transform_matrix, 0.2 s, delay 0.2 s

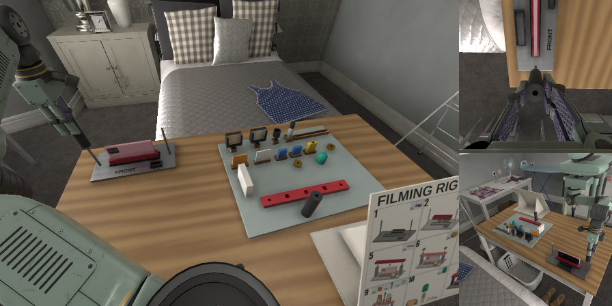R 764 347 191, 0 0 -100, -100 -2 0, 27. Base. Head -12 46. Camera 235 -16 531, 68 -14 -72, -20 -98 0
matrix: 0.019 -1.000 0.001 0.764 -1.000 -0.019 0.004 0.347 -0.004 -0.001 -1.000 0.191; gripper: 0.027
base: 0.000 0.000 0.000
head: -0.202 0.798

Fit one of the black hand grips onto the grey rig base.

matrix: 0.019 -1.000 0.000 0.764 -1.000 -0.019 -0.004 0.347 0.004 0.000 -1.000 0.132; gripper: 0.018
